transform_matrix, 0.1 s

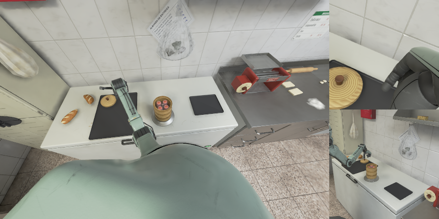R 462 636 140, -18 27 -95, 83 56 1, 23, tips 19 28 148, 19 86 150, 8 53 89, -13 48 80. Base. Head 26 56. Camera 94 32 807, 50 25 -83, 44 -90 0
matrix: -0.532 0.828 -0.175 0.462 0.781 0.560 0.275 0.636 0.326 0.009 -0.945 0.140; gripper: 0.023; thumb: 0.019 0.028 0.148; index: 0.019 0.086 0.150; middle: 0.008 0.053 0.089; ring: -0.013 0.048 0.080
base: 0.000 0.000 0.000
head: 0.454 0.975

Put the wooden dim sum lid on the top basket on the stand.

matrix: -0.409 0.895 -0.176 0.450 0.796 0.445 0.410 0.691 0.445 0.027 -0.895 0.123; thumb: 0.020 0.028 0.148; index: 0.019 0.085 0.150; middle: 0.007 0.052 0.089; ring: -0.013 0.048 0.079
